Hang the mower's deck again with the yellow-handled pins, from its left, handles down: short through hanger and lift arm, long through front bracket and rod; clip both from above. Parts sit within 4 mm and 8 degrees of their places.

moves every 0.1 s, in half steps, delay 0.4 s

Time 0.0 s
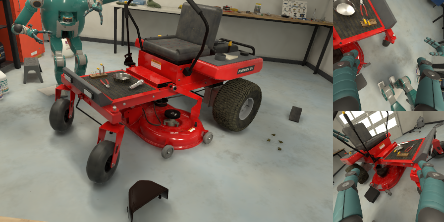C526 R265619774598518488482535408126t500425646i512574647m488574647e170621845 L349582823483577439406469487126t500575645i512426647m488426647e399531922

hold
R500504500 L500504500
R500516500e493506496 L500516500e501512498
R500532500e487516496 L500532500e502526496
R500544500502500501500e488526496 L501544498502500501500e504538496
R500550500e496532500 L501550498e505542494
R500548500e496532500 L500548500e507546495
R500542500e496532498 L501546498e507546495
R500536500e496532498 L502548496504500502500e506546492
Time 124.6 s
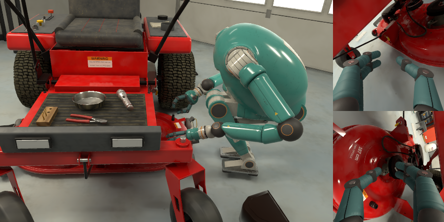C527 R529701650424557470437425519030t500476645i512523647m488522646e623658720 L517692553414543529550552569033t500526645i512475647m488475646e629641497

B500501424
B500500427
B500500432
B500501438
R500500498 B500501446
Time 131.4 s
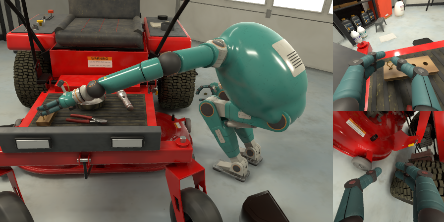C527 R568701698420557519459425551030t500476645i512523647m488522646e688658701 L387642515409541497505520598015t500516645i512484646m488484646e510591523

hold
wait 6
L500498500
hold
hold
hold
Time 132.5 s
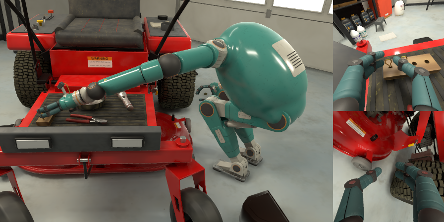C527 R568701698420557519459425551030t500476645i512523647m488522646e688658701 L387644515409542497505520598018t500518646i512483646m488483647e510592523

L498500500500496500500
L496498501500494500500
hold
hold
hold
L498500500502498500500
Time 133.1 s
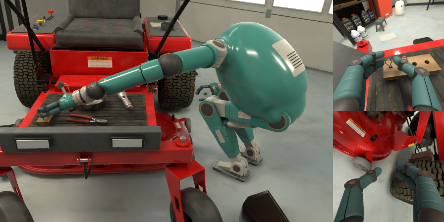C527 R568701698420557519459425551030t500476645i512523647m488522646e688658701 L387643515409542495504520598018t500518646i512483646m488483647e510592523

L496502501502496500500
L498502500500496500500
hold
hold
hold
L498500500500502500500
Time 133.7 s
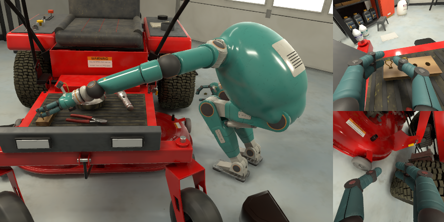C527 R568701698420557519459425551030t500476645i512523647m488522646e688658701 L387643515409542493501519598018t500518646i512483646m488483647e510593523

L498502498500504500500t500495500i500503500m500504500
L500502498500504500500i500504500m500505500
L500500500t500495500i500504500m500505500
Lt500501500i500504500m500502500
Li500504500m500500499
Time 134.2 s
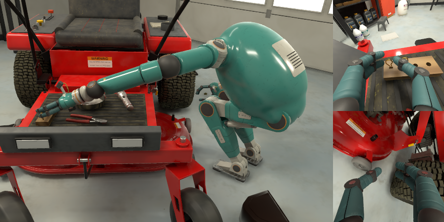C527 R568701698420557519459425551030t500476645i512523647m488522646e688658701 L386644515409542493502519598018t500518646i512483646m488483647e509593523

Lt500495498i500501499m500504498
Lt500491497i500502499m500506498
Lt500489496i500503498m500508497
Lt500492497
Lm500509497
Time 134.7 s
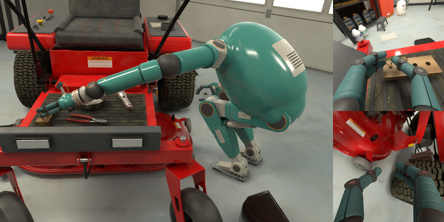C527 R568701698420557519459425551030t500476645i512523647m488522646e688658701 L386644515409542494503519598012t500517646i512489646m488486647e509593524

Lm500509497
Lt500495498m500506498
hold
Lm500507498
Li500501500
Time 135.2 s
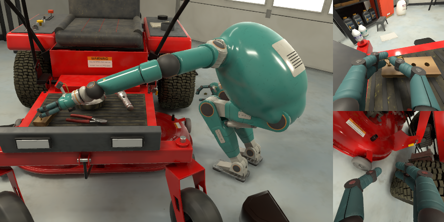C527 R568701698420557519459425551030t500476645i512523647m488522646e688658701 L386644515409542494503519598004t500510644i512491644m488488646e509593524

hold
Lt500496499
Lt500498500m500503499
Lt500501500i500499500m500499500
Lt500502500i500497500m500498500
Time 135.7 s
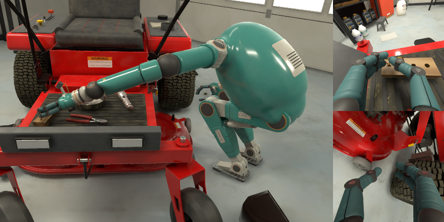C527 R568701698420557519459425551030t500476645i512523647m488522646e688658701 L386644515409542494503520598002t500509644i512492644m488487647e509593524

Lt500503500i500496500m500497500
Lt500504500m500496500
hold
hold
Lt500502500i500497501
Lt500503501i500496502
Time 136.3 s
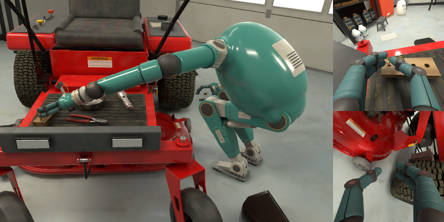C527 R568701698420557519459425551030t500476645i512523647m488522646e688658701 L386644515409542494503519598007t500512644i512490644m488485647e509593524

Lt500503501i500496502
Lt500503501i500497501
hold
hold
hold
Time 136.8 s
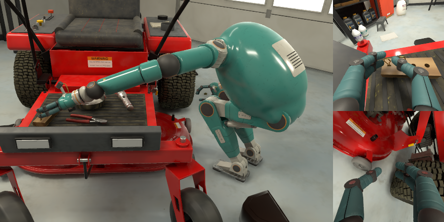C527 R568701698420557519459425551030t500476645i512523647m488522646e688658701 L386644515409542494503519598014t500516645i512486646m488483647e509593524

L499502496t500502501
L499502492
L497500494t500501500
L498500498500502500500
L500500498500510500500
L497500496500518500500
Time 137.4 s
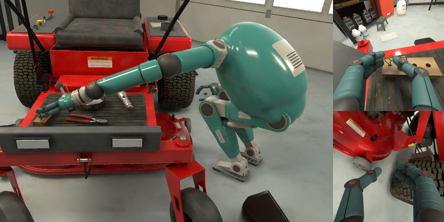C527 R568701698420557519459425551030t500476645i512523647m488522646e688658701 L386644514409542494503520598018t500518646i512484646m488483647e509593524

L496500499500522502500i500499500
L496500499500522502500
L498498498500522500500
L498496498500520500500
L498498498500514502500
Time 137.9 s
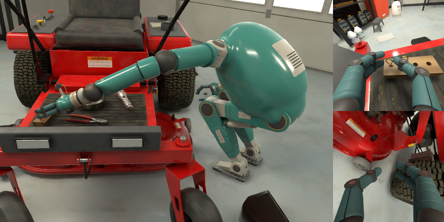C527 R568701698420557519459425551030t500476645i512523647m488522646e688658701 L386644513409541503512519597018t500519645i512484646m488483647e506590526

hold
hold
hold
hold
hold
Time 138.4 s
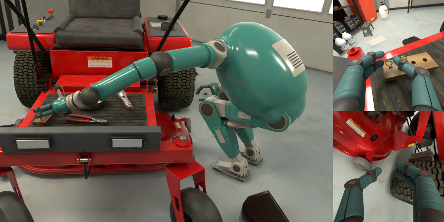C527 R568701698420557519459425551030t500476645i512523647m488522646e688658701 L385643513410540518528519594019t500519645i512483646m488483647e501593531

hold
L500502500
L500504502
L500504502
hold
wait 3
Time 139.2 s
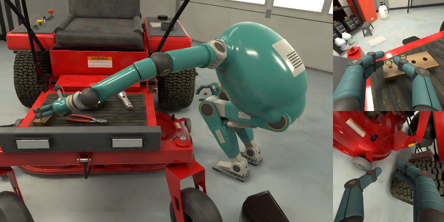C527 R568701698420557519459425551030t500476645i512523647m488522646e688658701 L385644514410540518528519594019t500519645i512483646m488483647e501594531

Lt500495500i500504500m500506499
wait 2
Lt500501500i500504500m500501500
Lt500499500i500501501
Lt500496499i500501500m500503499
Lt500492497i500503498m500506498
Lt500491496i500504497m500507497
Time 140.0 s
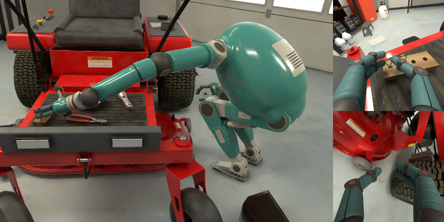C527 R568701698420557519459425551030t500476645i512523647m488522646e688658701 L385644513410540518528519594012t500515646i512486646m488486647e501594531

Lt500492497
Li500503499m500509497
hold
hold
hold
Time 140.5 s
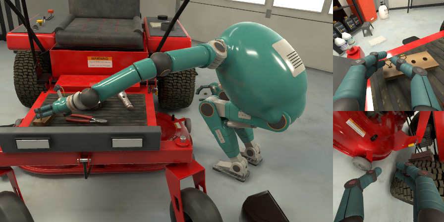C527 R568701698420557519459425551030t500476645i512523647m488522646e688658701 L385644514410540518528519594009t500513645i512490645m488486647e501594531

L500494500
L500490498
L500486498
L500480500
L500476500
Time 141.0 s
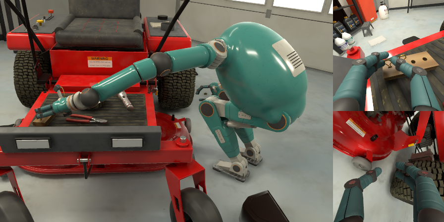C527 R568701698420557519459425551030t500476645i512523647m488522646e688658701 L385644513410540518528519594007t500513645i512493644m488485647e501594531

L502476500
L508476497
L516472496
L519468493
L533464491
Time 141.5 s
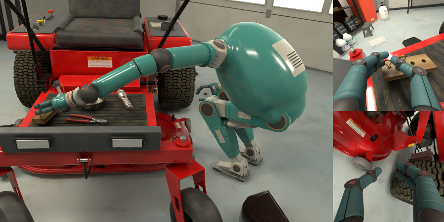C527 R568701698420557519459425551030t500476645i512523647m488522646e688658701 L385639513410540518528519594007t500513645i512493644m488485647e501590531

L549458491
L571456500503504506500
L587466517508510511500
L597478526508512513500
L600486532508512513500
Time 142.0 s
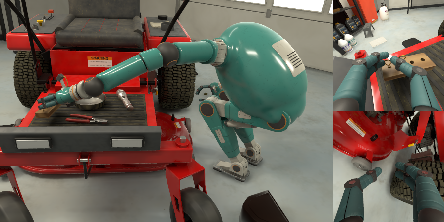C527 R568701698420557519459425551030t500476645i512523647m488522646e688658701 L391631511410541518527520594007t500513645i512493644m488485647e508582527

L600492536508512511500
L600496536507512509500
L600500536507510509500
L598500536507510509500
L599502538507510507500
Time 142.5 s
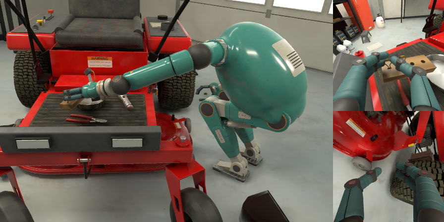C527 R568701698420557519459425551030t500476645i512523647m488522646e688658701 L416624517409531527533518593007t500513645i512493644m488485647e536578510

L601504538507510507500
L599506538507510507500
L597508538507510507500
L597510538507508507500e590520519
L599512538507508505500e591520527
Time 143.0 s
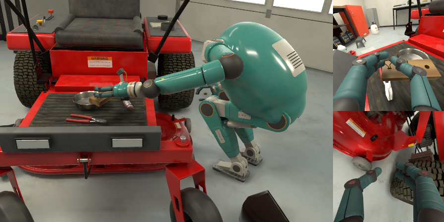C527 R568701698420557519459425551030t500476645i512523647m488522646e688658701 L444623527409521535539516591007t500513645i512493644m488485647e565584505

L599514538507508505500
L597518538505508505500
L595524539505508505500t500494498m500511496
L593530539505508503500
L589542539502506502500
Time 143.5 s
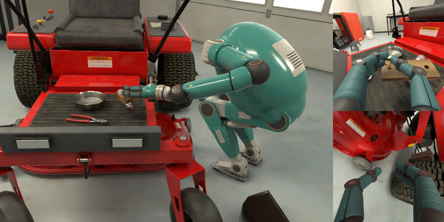C527 R568701698420557519459425551030t500476645i512523647m488522646e688658701 L471625538411513543544514589007t500513645i512493644m488485647e591590509

L582554538500504502500
L570570538500500502500
L552580537500498502500e536556535
L530560526500500502500
L511524508
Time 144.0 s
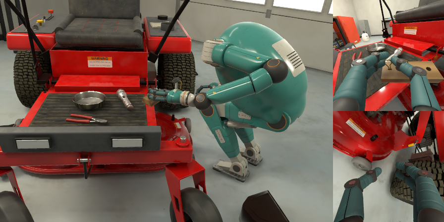C527 R568701698420557519459425551030t500476645i512523647m488522646e688658701 L496633549412508547548514587007t500514645i512493644m488486647e612592521

hold
L500500500
L500502500
L506534511498498502500
L510576525499496504500
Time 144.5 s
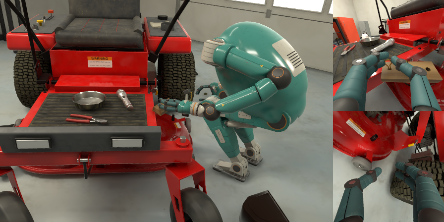C527 R568701698420557519459425551030t500476645i512523647m488522646e688658700 L506646555412506546547515587007t500514645i512493644m488486647e620602529

L506602529499494504500
L498604531497492507500t500495498i500501500m500502500
L488604528497490510500e492612544
L487570520t500504502i500496502m500494503e491580534
L493528509500498502500t500502501i500498501m500498501e496532517
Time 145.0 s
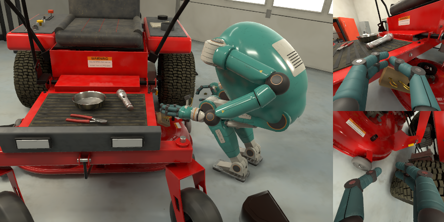C527 R568701698420557519459425551030t500476645i512523647m488522646e688658700 L507656558411504545545517588000t500508644i512493644m488494644e621608531

Lt500504502i500496502m500497502e500502500
Lt500499500i500501500m500501500
Lt500495498i500503499m500504499
L500500500i500504499
Lt500503502i500499501m500498501
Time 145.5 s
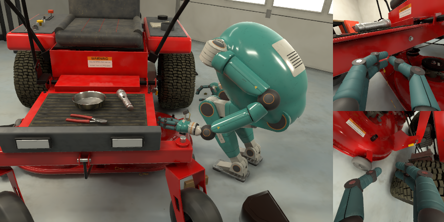C527 R568701698420557519459425551030t500476645i512523647m488522646e688658701 L505674563408499540539520590000t500508644i512491645m488492645e619630539

hold
hold
hold
Lt500501500
hold
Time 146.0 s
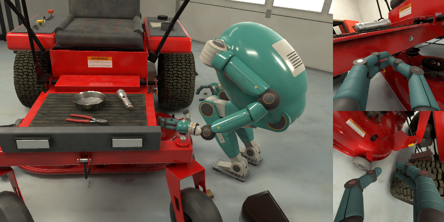C527 R568701698420557519459425551030t500476645i512523647m488522646e688658701 L505674563408499540539520590000t500507644i512492645m488493646e619630539

hold
hold
hold
hold
E498501
E483513
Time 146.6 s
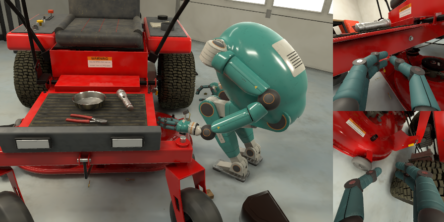C527 R568701698420557519459425551030t500476645i512523647m488522646e688658701 L505674563408499540539520590003t500511646i512491646m488491647e619630539

E455534
E424558
E404574
E404574
E426557
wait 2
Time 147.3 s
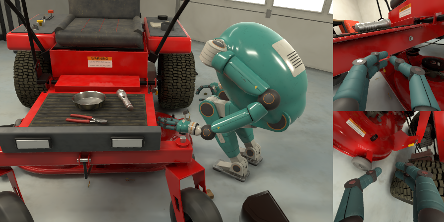C527 R568701698420557519459425551030t500476645i512523647m488522646e688658701 L505674563408499540539520590003t500511646i512491646m488491647e619630539

hold
hold
hold
hold
hold
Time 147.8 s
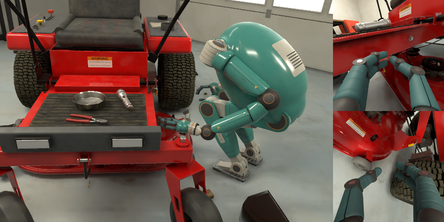C527 R568701698420557519459425551030t500476645i512523647m488522646e688658701 L505674563408499540539520590003t500511646i512491646m488491647e619630539

E507495
E530480
E562459
E591439
E606429
E601432
E577449
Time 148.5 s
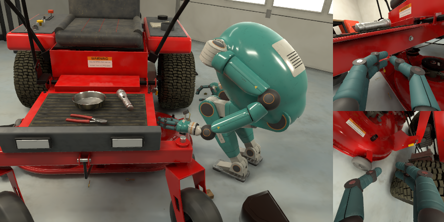C527 R568701698420557519459425551030t500476645i512523647m488522646e688658701 L505674563408499540539520590003t500511646i512491646m488491647e619630539

hold
hold
hold
hold
hold
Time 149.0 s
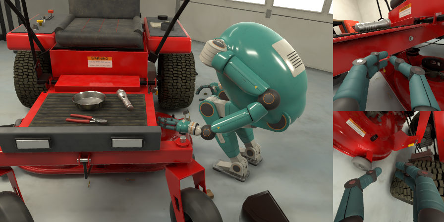C527 R568701698420557519459425551030t500476645i512523647m488522646e688658701 L505674563408499540539520590003t500511646i512491646m488491647e619630539

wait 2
L506526494499496486500t500508500i500492500m500492500
L511550487496494474500t500516500i500484500m500484500
L513558485496492468500t500523500i500476500m500476500
L515556487498492466500t500525500i500475500m500474500
L517554487498492466500
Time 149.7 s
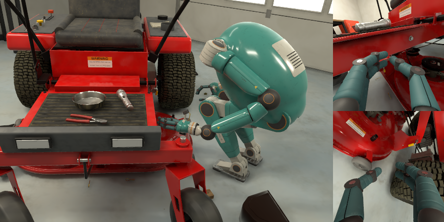C527 R568701698420557519459425551030t500476645i512523647m488522646e688658701 L505675563408501539539520590003t500511646i512491646m488491647e619630539

L519554487496492468500
L519554489496492468500m500496500
L519554491498492468500
L519552491496492468500
L519554491496490466500
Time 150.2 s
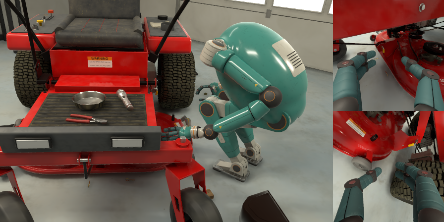C527 R568701698420557519459425551030t500476645i512523647m488522646e688658701 L510691559410529532537511592060t500540646i512463646m488462647e619626535

L517554491496490466500
L513550491498492468500
L512542493498494474500
L510532495497494480500
L506518496497496488500
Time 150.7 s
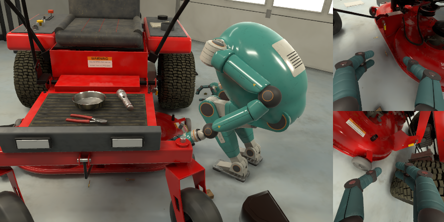C527 R568701698420557519459425551030t500476645i512523647m488522646e688658701 L515706556421556524531504595064t500542646i512460646m488460647e617624532

hold
hold
hold
hold
hold
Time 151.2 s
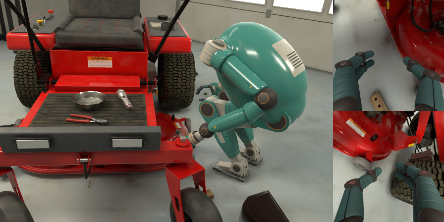C527 R568701698420557519459425551030t500476645i512523647m488522646e688658701 L518715554432571519527500596064t500542646i512460646m488460647e612625528

hold
L486522535488498499500t500492500i500508501m500508500
L471546568476496494500t500488500i500512501m500512500e509602576
L461556577473496488500t500488500i500512500m500512500e487614577
L457556567475498484500t500488500i500512500m500512500
L447556552480500477500t500488500i500513500m500512500
L440552532486500471500t500498500i500502500m500502500
L438544506494502466500t500494499i500505499m500505499
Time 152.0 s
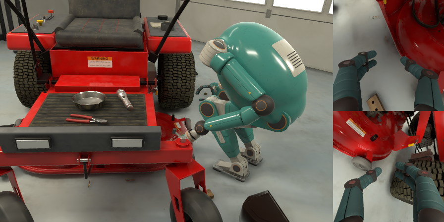C527 R568701698420557519459425551030t500476645i512523647m488522646e688658701 L514722563434574509525511596049t500534646i512468647m488467647e613636536

L437538486500504468500t500498500i500501500m500502500
L428540475502508472500t500495499i500505499m500504499
L420544474505514480500t500497500i500503500m500503500
L418548476507520489500
L418552478508524497500t500495499i500503499m500504499
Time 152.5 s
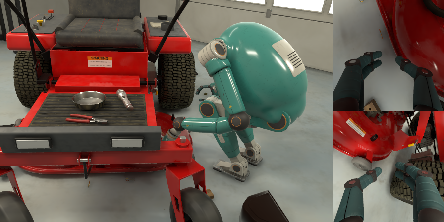C527 R568701698420557519459425551030t500476645i512523647m488522646e687658701 L499736572454589499530517594028t500523645i512478647m488477647e593659542

L420554480510526503500t500499500i500501500m500501500
L427552483512526505500t500496499i500503499m500503499
L439542484511522507500t500501501i500500501m500500501
L455530487508518505500
L471522492508514503500t500502501
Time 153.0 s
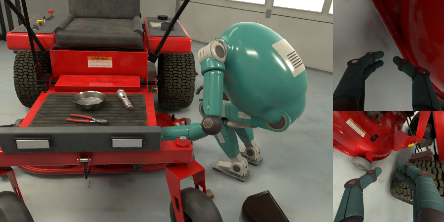C527 R568701698420557519459425551030t500476645i512523647m488522646e688658701 L477750566466593511548507588018t500518645i512482646m488482646e561661534

L480514495506508504500e466494504
L490506499
L498502500
hold
hold
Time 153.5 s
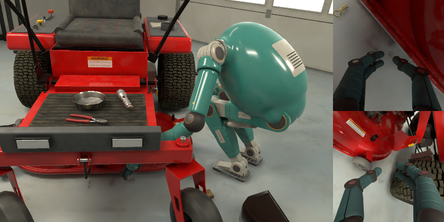C527 R568701698420557519459425551030t500476645i512523647m488522646e688658701 L464759563465590525562503578018t500518646i512483647m488482647e541659535

hold
L500500500
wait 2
L500502502
L498504506
L497506508
L497506508
L499508508
L501510508
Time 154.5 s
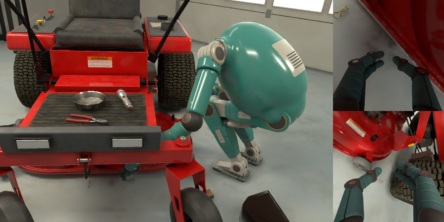C527 R568701698420557519459425551030t500476645i512523647m488522646e688658701 L463760563464590526562503578019t500518646i512483647m488482647e539659535

L500510506
L500510504
L500512502
L500512500
L500510500
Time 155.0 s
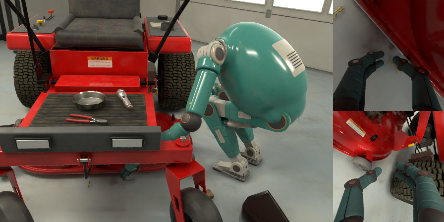C527 R568701698420557519459425551030t500476645i512523647m488522646e688658701 L462762565464590526562503578019t500518646i512483647m488482647e538660537

L500510500
L500510500
L500510500
L500508500
L500506500
